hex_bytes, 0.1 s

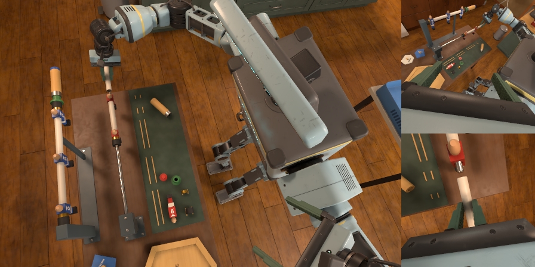R -313 934 611, -11 95 -29, -95 -19 -24, 19. L 200 519 9, -56 66 51, 62 -8 78, 110. Base. Camera 1075, 8 93 37, 100 -9 0

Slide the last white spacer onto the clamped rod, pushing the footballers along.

818801808800800800FFF800800800800800800000800800800
